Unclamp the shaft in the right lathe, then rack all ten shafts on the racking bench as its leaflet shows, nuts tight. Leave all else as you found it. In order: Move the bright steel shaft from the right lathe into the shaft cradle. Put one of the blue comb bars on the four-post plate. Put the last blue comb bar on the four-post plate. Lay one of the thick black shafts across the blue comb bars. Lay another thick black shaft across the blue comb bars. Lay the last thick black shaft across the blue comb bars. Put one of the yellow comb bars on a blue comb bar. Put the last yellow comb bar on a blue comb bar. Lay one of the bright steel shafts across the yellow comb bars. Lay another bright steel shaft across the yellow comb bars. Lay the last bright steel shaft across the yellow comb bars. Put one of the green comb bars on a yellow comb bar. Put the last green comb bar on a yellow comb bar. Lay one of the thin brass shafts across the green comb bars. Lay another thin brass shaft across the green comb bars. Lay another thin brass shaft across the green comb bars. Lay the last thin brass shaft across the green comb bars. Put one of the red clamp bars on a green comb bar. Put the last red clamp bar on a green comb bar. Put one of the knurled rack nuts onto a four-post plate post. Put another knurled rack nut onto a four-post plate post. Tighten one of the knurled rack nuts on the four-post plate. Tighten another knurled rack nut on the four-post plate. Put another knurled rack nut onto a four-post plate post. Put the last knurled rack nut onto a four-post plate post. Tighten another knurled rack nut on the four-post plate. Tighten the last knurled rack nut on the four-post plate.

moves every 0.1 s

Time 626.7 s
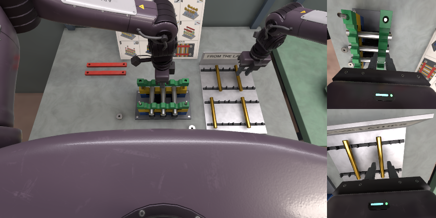C568 R597656357500600500600500500032e610549293 L501639333500600500499500600022e437538312 E500568

hold
L499499499
hold
L498499499
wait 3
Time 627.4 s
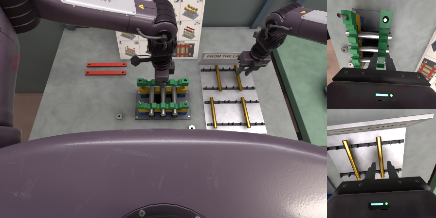C568 R597656357500600500600500500032e610549292 L501639333500600500499500600022e437538312 E500568

R499508499500500500497 L499505498
R498516499 L499512498
R498520498 L499516499
R499518499 L499516499
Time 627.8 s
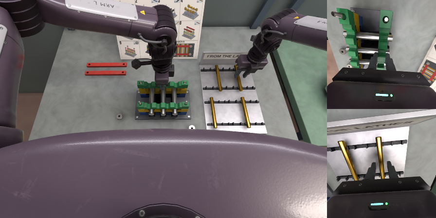C568 R597662357500600500600500500032e608552294 L501644333500600500499500600022e437541312 E500568

R499513499 L499512499
R499508498 L499508499
hold
hold
